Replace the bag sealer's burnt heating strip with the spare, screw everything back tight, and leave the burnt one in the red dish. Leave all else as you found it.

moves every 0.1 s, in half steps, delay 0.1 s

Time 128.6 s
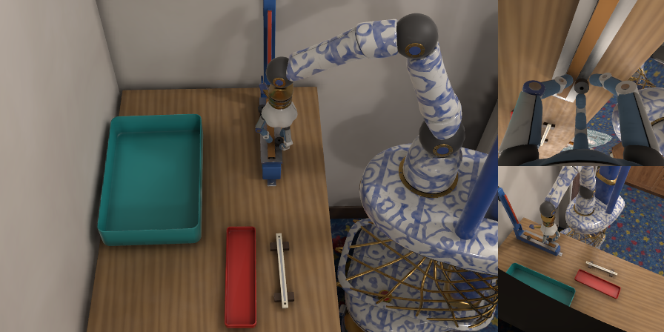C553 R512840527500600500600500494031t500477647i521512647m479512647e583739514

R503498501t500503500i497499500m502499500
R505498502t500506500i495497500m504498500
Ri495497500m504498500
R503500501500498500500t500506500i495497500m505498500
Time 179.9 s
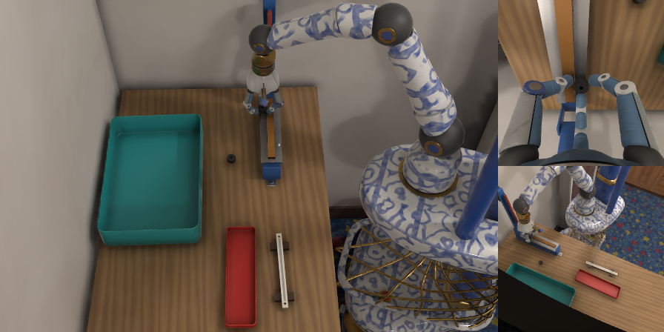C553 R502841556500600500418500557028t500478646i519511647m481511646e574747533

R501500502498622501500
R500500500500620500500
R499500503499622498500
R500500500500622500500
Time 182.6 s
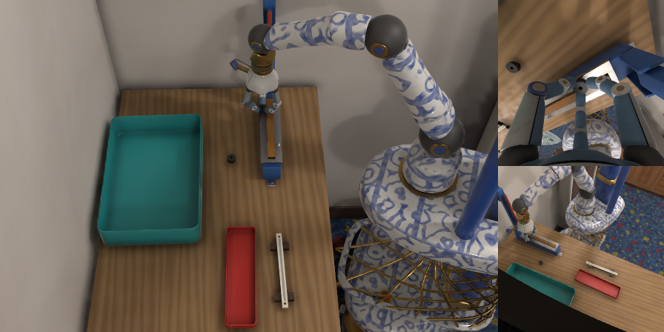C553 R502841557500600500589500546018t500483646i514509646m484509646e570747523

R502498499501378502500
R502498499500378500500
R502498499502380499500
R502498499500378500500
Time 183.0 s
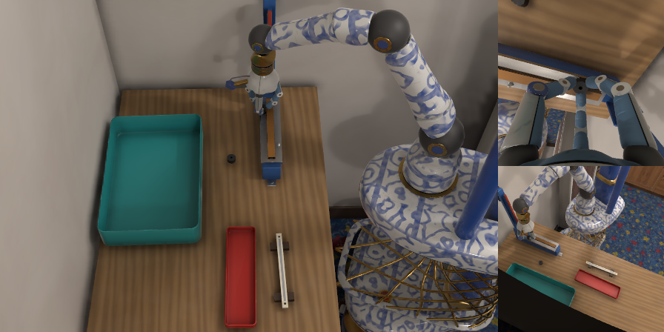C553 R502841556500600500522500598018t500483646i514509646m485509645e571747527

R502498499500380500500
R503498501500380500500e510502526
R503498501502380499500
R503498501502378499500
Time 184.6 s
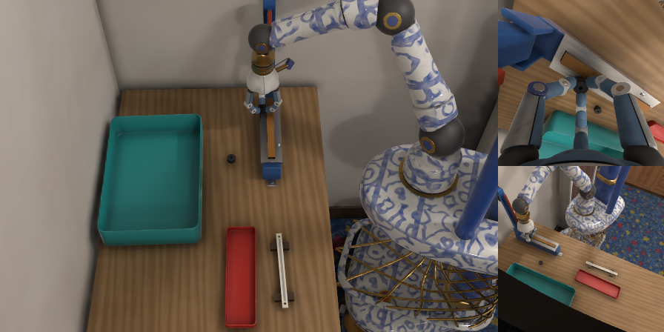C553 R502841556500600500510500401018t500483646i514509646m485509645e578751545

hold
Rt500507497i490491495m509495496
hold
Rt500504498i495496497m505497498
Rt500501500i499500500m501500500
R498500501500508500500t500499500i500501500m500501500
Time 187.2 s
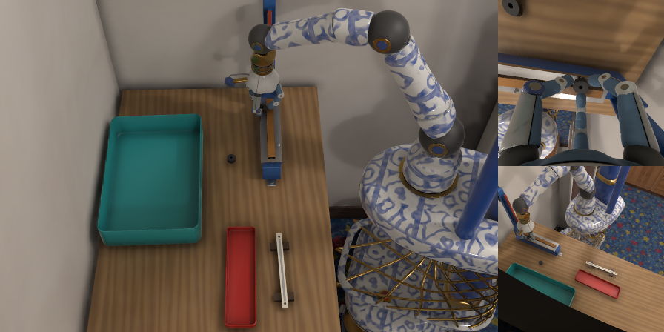C553 R502840556500600500544500590028t500478646i519511646m481511647e571747526

R500500500500622500500
R500500500499620498500
R500500500499620498500
R500500500500596500500
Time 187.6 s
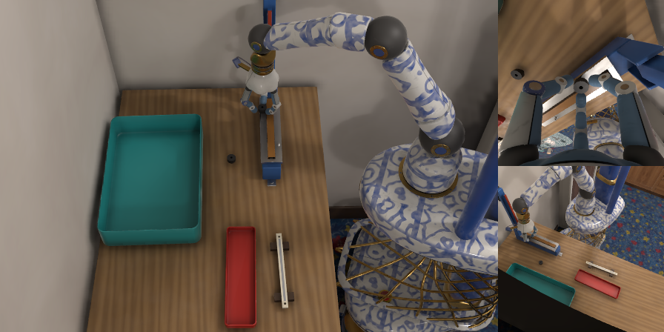C553 R502840556500600500594500534028t500478646i519511646m481511647e569747522

R500500500500548500500
hold
hold
hold
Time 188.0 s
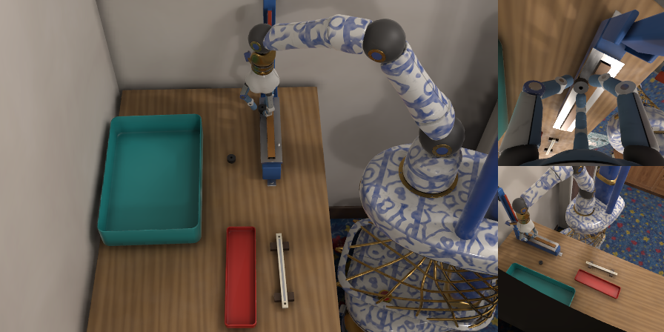C553 R502840556500600500600500491028t500478646i519511646m481511647e568748520

Rt500505500i496498500m504498500
hold
Rt500505500i496498500m504497500
R500498500500498500500i496498500m500500499
R499500503500488500500t500502499i498499499m503498498
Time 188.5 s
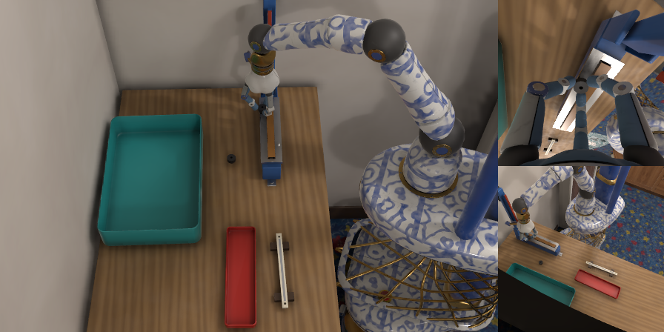C553 R502840556500600500600500492022t500482647i516510647m483510647e568748520

R501500502500468500500t500507496i492495495m510494495e506498513
R500500500501432502500t500509496i489493494m514492494
R500498500501400502500t500509496i490493495
R500498500502384499500t500509496i491493495m514494494
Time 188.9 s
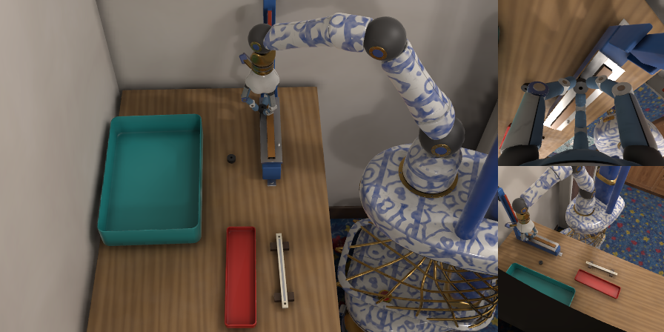C553 R502841557500600500599500517019t500483646i514509646m483509646e569747522

R500498500502378499500t500511495i489491493m515493492
R500498500500380500500t500512494i488490492m516492491
R502498499500380500500i487490492m517491491
R502498499500378500500t500513494
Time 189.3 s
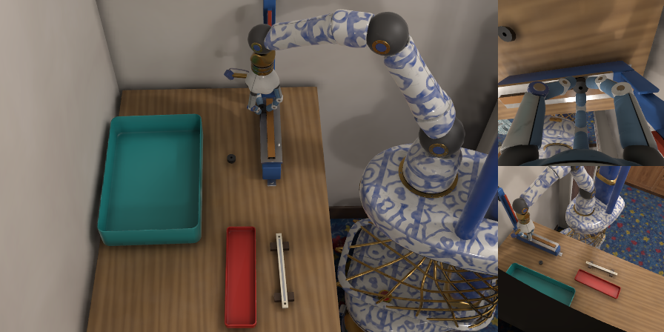C553 R502841556500600500553500585018t500483646i514509646m484509646e570747525

R502498499500378500500
R500498500500380500500
R502498499500378500500
R502498499500378500500
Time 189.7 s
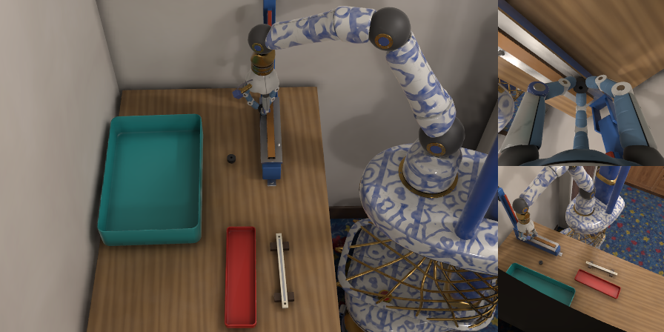C553 R502841556500600500469500595018t500483646i514509646m485509646e572747529

R502498499500378500500
R502498499500378500500e512502525
R502498499500380500500
R502498499500380500500
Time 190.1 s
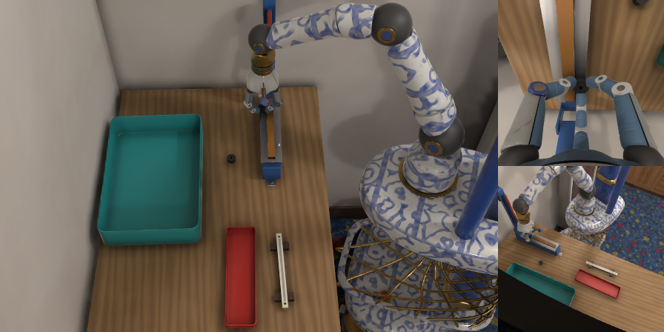C553 R502840556500600500407500536018t500483646i514509646m485510646e574747533

R500498500500378500500
R500498500500378500500
R500498500501378502500
R500498500501378502500
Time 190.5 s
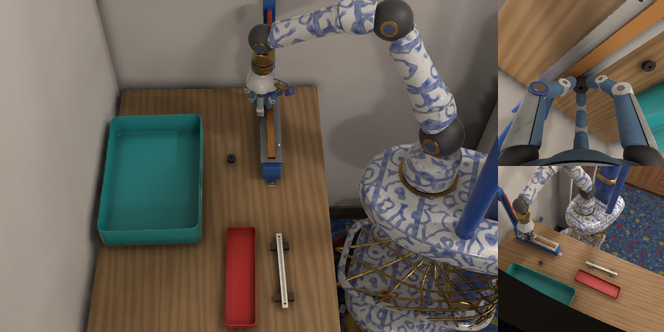C553 R502840556500600500412500452018t500483646i514509646m485509646e575748538

R500498500500380500500
R500498500502380499500t500512494m515490491
R500498500502386499500e509510529
R500498500500428500500
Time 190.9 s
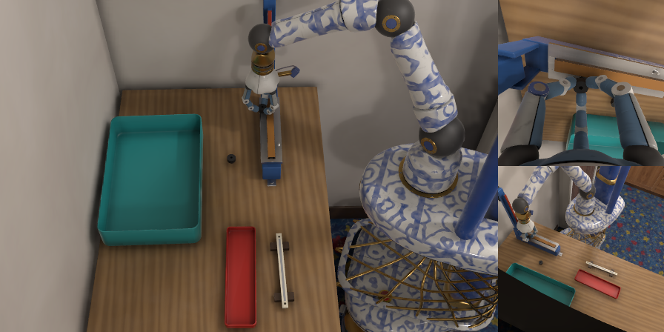C553 R502840556500600500480500402018t500483646i514509646m485509646e577749543

R501498502500472500500
Rt500510495i489491493m513492493
R500498500t500508496i492492495m510493495
Rt500506497i494494496m508495496
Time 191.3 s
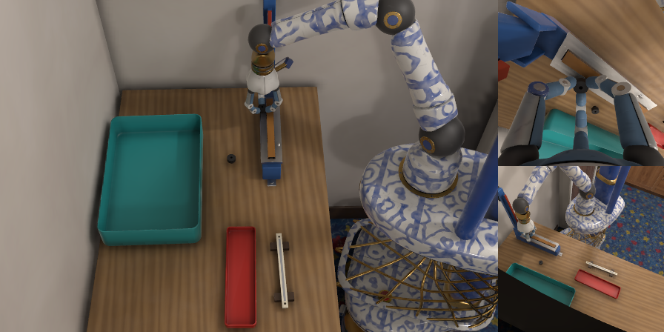C553 R502840556500600500513500401018t500483646i514509646m485509646e578750546

Rt500502499i498498499m503498499
R500498500500504500500t500500499i500501500m500501500
R500498500498514501500t500499500i501501500m499501500
R500498500498530501500t500499500m499501500
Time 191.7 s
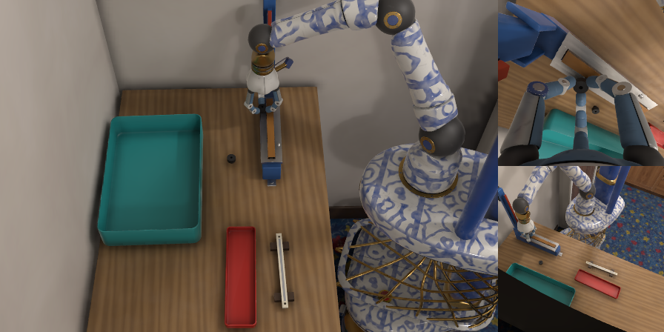C553 R502840556500600500512500401021t500482646i516509646m484510647e578750546

R500500500500564500500t500498500i502501500m498501500
R500500500500598500500t500498500
R500500500500614500500
R502498499500616500500t500499500
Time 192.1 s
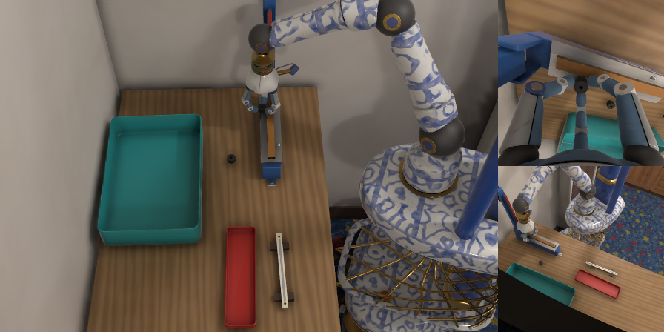C553 R502840556500600500469500405025t500479646i517511646m482511647e577749543

R502500499497616499500
R502500499497616499500t500499500i501500500m499500500
R500500500500616500500
R500498500500616500500
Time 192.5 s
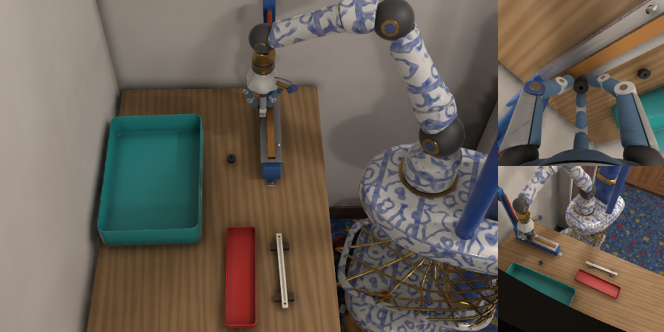C553 R502840556500600500413500450027t500479646i518511646m481511647e576748538

R500500500500618500500
R498500501498618501500
R500500500498616501500
R500498500500616500500
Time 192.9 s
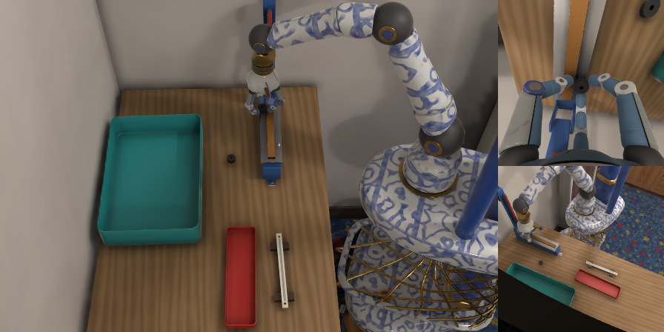C553 R502840556500600500405500532028t500478646i519511646m481511647e574747533

R500498500499616498500
R500500500500616500500
R501500502500616500500e495500489
R500500500498616501500
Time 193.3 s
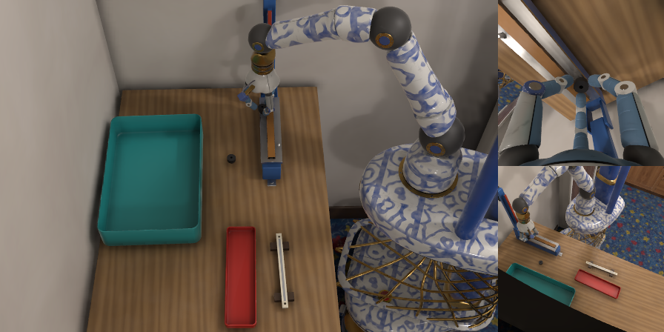C553 R502840556500600500470500595028t500478646i519511646m481511647e572747529

R498500501498616501500
R500500500500616500500
R500500500500616500500
R500500500500616500500
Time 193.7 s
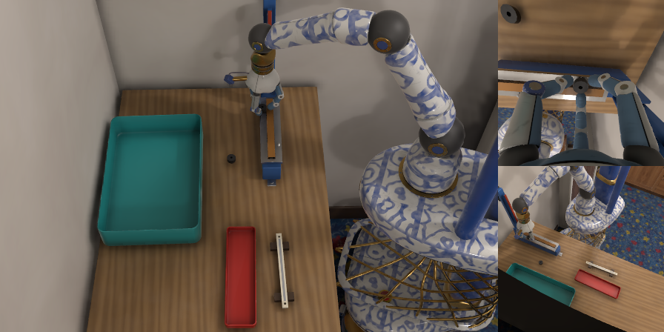C553 R502840556500600500551500586028t500478646i519511646m481511647e571747526

R500498500500616500500
R500498500500608500500
R500500500498570501500
hold
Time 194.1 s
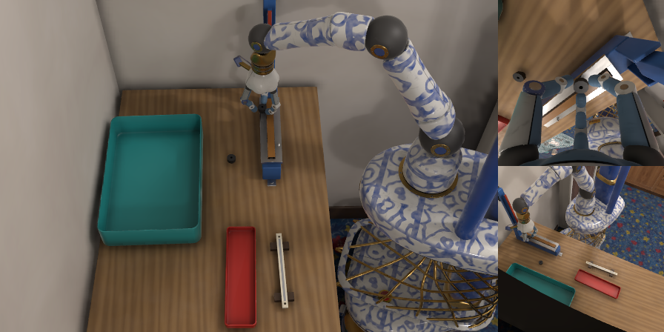C553 R502840556500600500595500530028t500478646i519511646m481511647e569747521

R501500502500504500500
hold
Rt500502500i498499500m503498499
Rt500504500i496498500m505497499
Rt500504500m505497500
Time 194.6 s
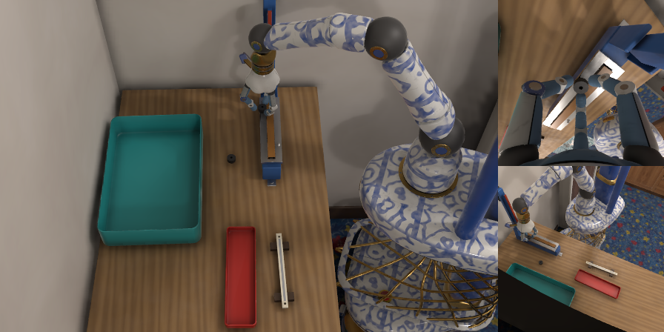C553 R502840556500600500600500509028t500478646i519511646m481511647e569747521

Rt500504500i496498500m500501500
R498500501500498500500t500504500i499500500m499500500
R500500500500486500500t500504498i494497497m507496496
R500500500500468500500t500507496i489493494m513492493
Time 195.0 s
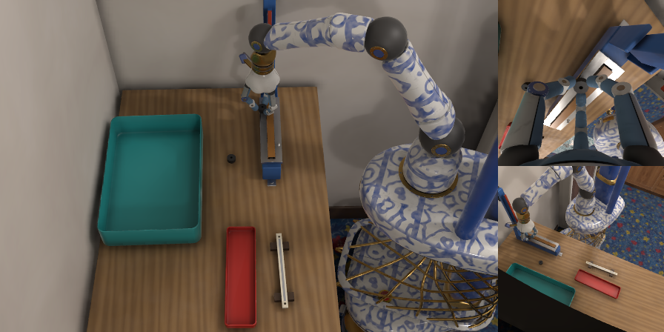C553 R502840556500600500600500510022t500482647i516510647m482510647e569747521

R501500502502436499500t500507496i488492493m514492493
R500498500502404499500i490493494m513494494
R500498500500386500500t500508496i490492494m514494494
R500498500500384500500t500510495i489491493m515493493
